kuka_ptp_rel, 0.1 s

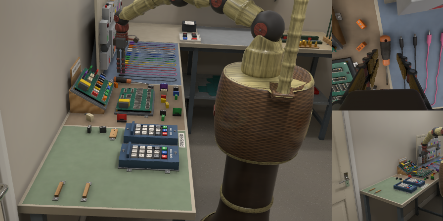R joints 34 70 11 39 0 60 -33, 715 -459 89, 0 -1 -100, 0 -100 1, 46. Torso joints 383. Base. Camera 284 1449 797, 8 -89 -44, -99 -11 5

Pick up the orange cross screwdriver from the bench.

PTP_REL {A1 -0.18, A2 1.28, A3 -0.14, A4 -0.79, A5 0.02, A6 -0.25, A7 0.67}
